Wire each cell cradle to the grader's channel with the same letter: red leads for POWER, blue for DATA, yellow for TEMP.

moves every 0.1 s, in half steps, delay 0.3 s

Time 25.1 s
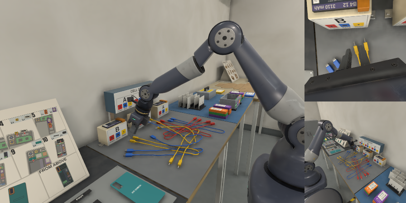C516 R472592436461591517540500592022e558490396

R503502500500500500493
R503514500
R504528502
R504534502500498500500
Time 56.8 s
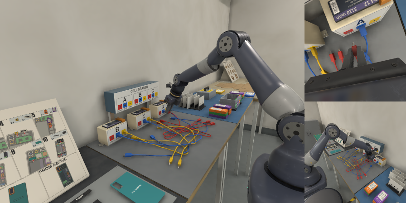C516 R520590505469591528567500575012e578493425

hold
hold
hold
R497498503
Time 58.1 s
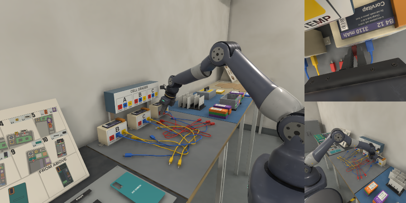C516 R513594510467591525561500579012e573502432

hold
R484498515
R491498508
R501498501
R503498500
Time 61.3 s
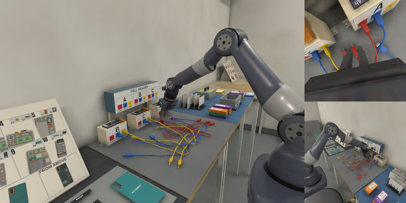C516 R513592494473591533577499563018e573491420

R500526497496486496500
R501524499
R501516499
hold
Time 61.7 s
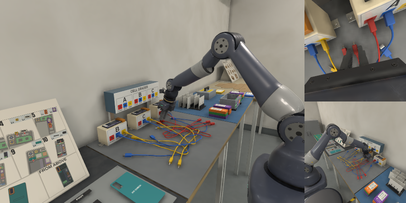C516 R512597493473593525567500575018e571494422

hold
hold
R503498500500500500482
hold
R501498499
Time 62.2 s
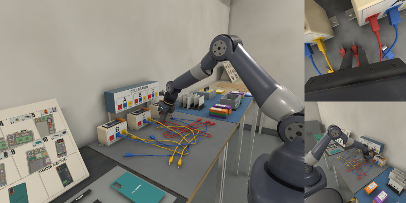C516 R512600493473593524566500575018e570496424

hold
R501488499
R501468499
R501450499
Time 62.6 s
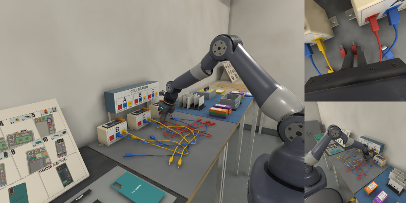C516 R512600493473593524566500575012e570496424

R499438496501500501500
R491444490503498503500
R481456479
R469472466501498501500
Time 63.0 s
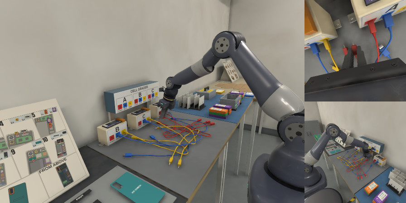C516 R512592493473593524566500575012e572494422

R458486452501496501500
R449496441503496503500
R436498431501496504500
R434500428501496504500
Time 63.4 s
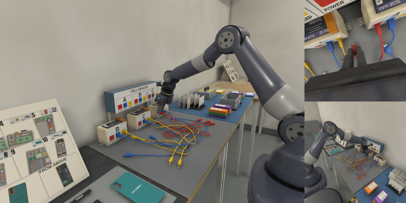C516 R506584487471592525565500576012e573490417

R442500437503496503500
R455510451503496503500
R469526472500496503500
R482538489500498503500
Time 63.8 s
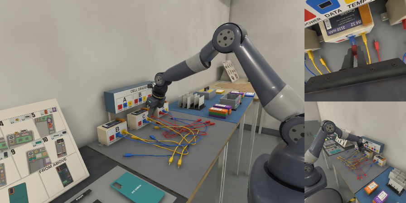C516 R492584473468591526563500578012e568489411

R490538501
R496530504
R499514501
hold
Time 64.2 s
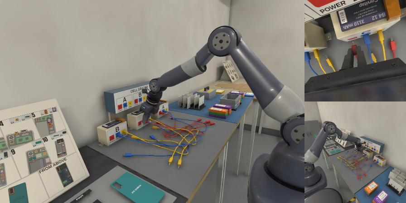C516 R486590468466591526561500579012e563491409

hold
hold
R498496504
R495496507
R493496510
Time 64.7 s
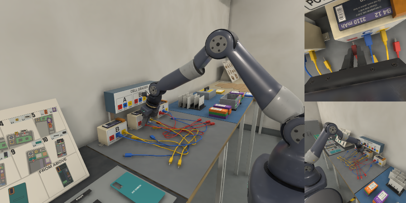C516 R485594468466590526561500579012e561493410

R490496509
R485496514
R481496518
R479496519
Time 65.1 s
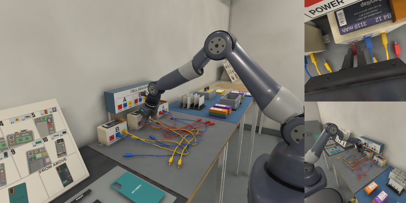C516 R484593470466591525561500579012e560494411

R481496518
R479496519
hold
hold
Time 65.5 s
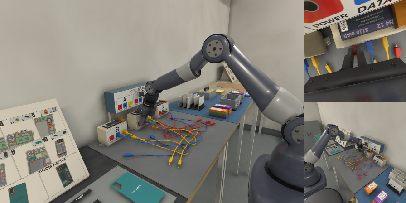C516 R482593471468592524561500579012e558497412

R481496518
R491496511
R500496503
R501496501
hold
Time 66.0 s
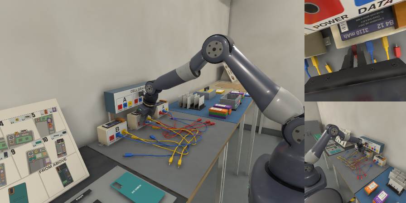C516 R482593471468592524561500579012e558497412

hold
R500496503503500500510
R500496503503500500506
hold
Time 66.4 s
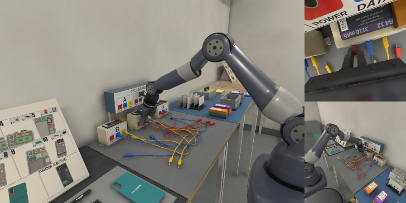C516 R482593471467591525561500579012e559496412

hold
R507490496
R513476493
R520470492499496501500
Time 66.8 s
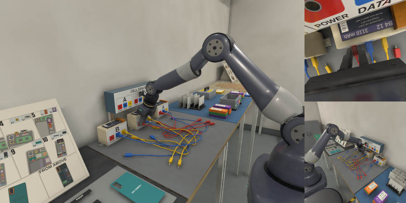C516 R482593471467591526561499579018e559496412

R527474494499490501500
R537482499500486500500
R547492503500482500500
R549502506500482500500
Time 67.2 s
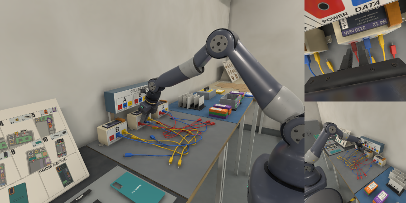C516 R485589470466590525559500581018e562493410

R548508508500484500500
R538514506500486500500
R528520504500492500500
R520518501500496500500
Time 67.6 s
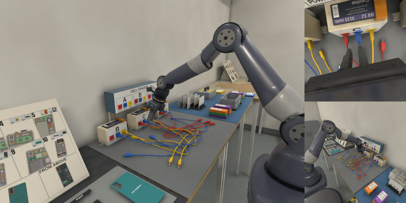C516 R495588471463590521548500587018e568488410

hold
R503500500
hold
hold
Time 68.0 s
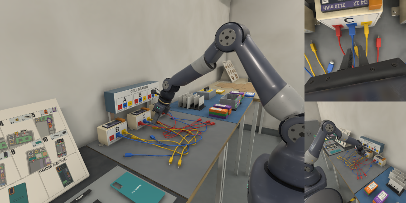C516 R500592471462590519543500590018e570488412

R501498499500500500482
hold
hold
hold
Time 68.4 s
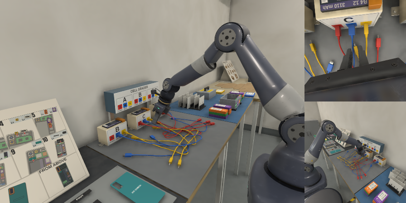C516 R500592471462590519543500590018e570488412

hold
hold
R504502502
R507506505500498500500
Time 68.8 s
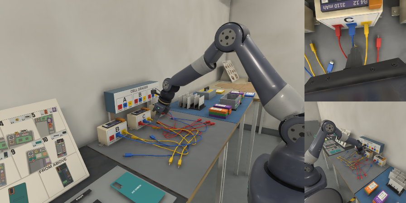C516 R500592471462591519543500590000e570488412

R507510507
R505512506500498500500
R506514503500498500500
R503518500
R501516499
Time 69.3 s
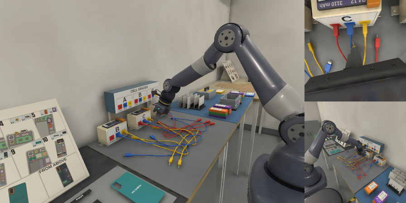C516 R501593472462591518543500591000e570489413

hold
hold
hold
R497498494500500500516
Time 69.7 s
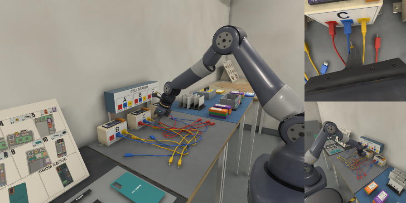C516 R501597473462591518542500591000e569490415

R496498490
R498498491
hold
hold
hold
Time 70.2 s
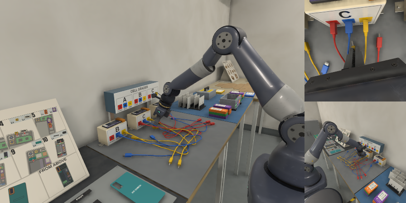C516 R500597472462591518542500591008e569490414

R501510499500498500500
R501520499500496500500
R501516499
hold
hold
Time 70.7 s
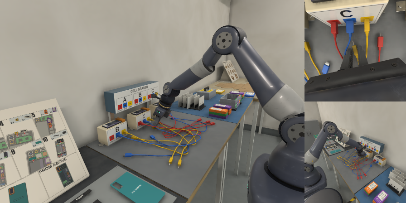C516 R500598471462591518541499591016e569490415

R501498499500500500484
hold
hold
hold
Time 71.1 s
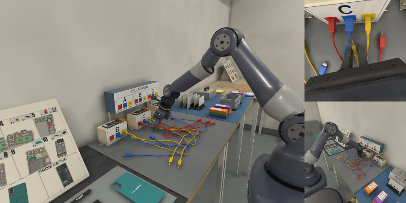C516 R500600471462591517540499592016e568491415

hold
R509492498
R519484494
R520466492
R512444495500504500500
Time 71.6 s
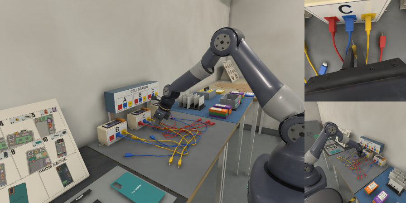C516 R500600471462591517540499592010e568491415

R504424499500506500500
R501410501500508500500
R503410503500510500500
R504424507500510500500
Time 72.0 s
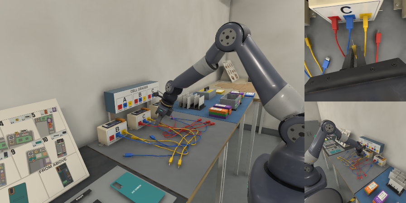C516 R503593470462591518541499591010e572487412

R505436514500508500500
R509446522500508500500
R511454530500508500500
R513460537500506500500
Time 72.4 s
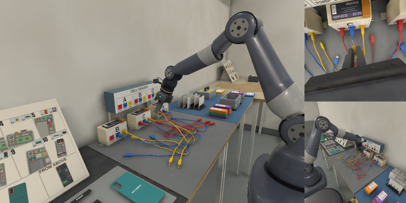C516 R503575471463591521547499588010e577481406

R516466547500506500500
R519474556500508500500
R521484565500508500500
R524488576501510501500
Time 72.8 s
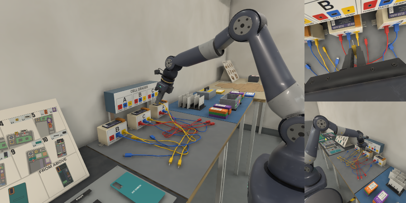C516 R505565477464591522552500585010e580480406

R526494585501510501500
R523496584500508500500
R513500573500506500500
R499506550
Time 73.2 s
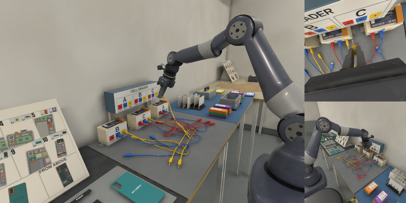C516 R510561492466591524558500582010e580483413

R495506527
hold
R500498500
hold
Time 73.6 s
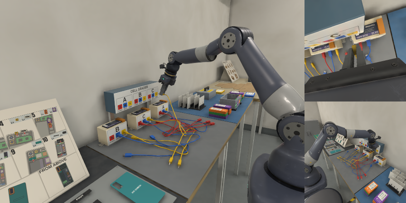C516 R513561507467591526561500579010e578491423

hold
R494498503
R488500505
R488500508
R487498509
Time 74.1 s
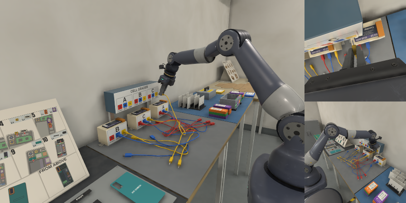C516 R512562508467591526561500579010e577492424

R481496515503500500500
R474496519
R475498520
R475498520
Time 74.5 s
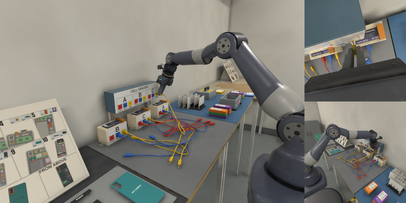C516 R509562510467591526561500579010e575495426

R478498517
hold
hold
R480498516
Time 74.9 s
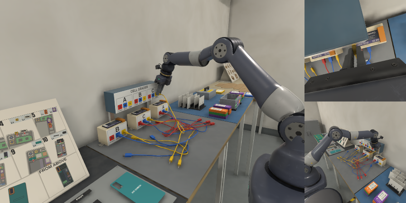C516 R507562512469592525561500579010e573499428

R490498509
R497498503
R500498500
hold
hold
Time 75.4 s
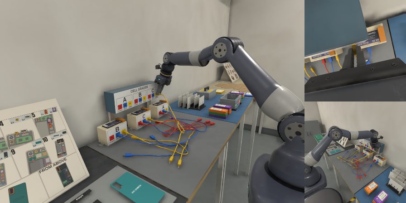C516 R507562512468591525561499579010e573498428

R499496501500500503510
R499496501500500503507
hold
hold
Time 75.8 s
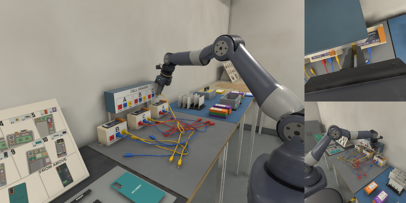C516 R507562512467591526561499579010e574496427

R503496497
R510484491500502500500
R516472482500504500500
R513472469500506500500
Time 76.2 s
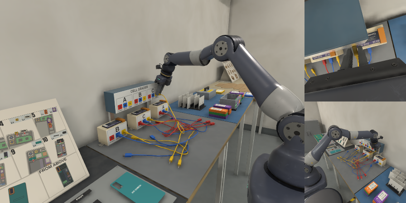C516 R507562512466590526561500579017e574496427

R503486456500510500500
R495502445500514500500
R490512439500514500500
R488522446500514500500
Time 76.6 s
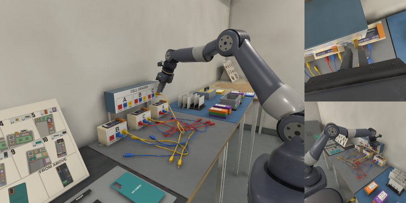C516 R509557507467590528564500577017e576492423

R491530454500514500500
R493540466500512500500
R495548474500512500500
R498562483500514500500
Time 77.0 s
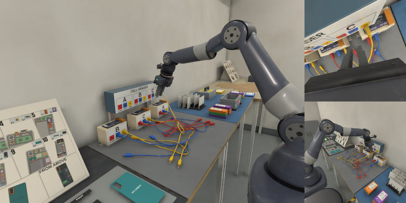C516 R507561495471590531572500569017e576486415

R502570490500514500500
R502582496500510500500
R501586499500506500500
R503570500
